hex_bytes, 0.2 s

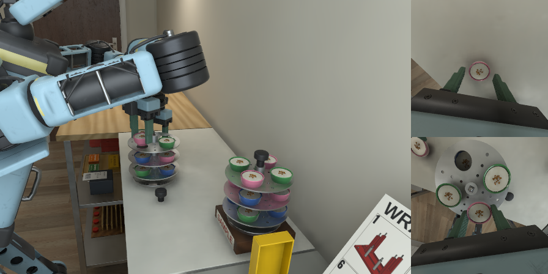R -170 349 852, 0 100 1, 78 1 -63, 50. L -163 457 1091, 0 100 -1, 88 -1 -47, 63. Camera 507, 2 37 93, 100 -5 0

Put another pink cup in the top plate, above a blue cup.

80080388C800800800A218057FF8CE8008008006C9
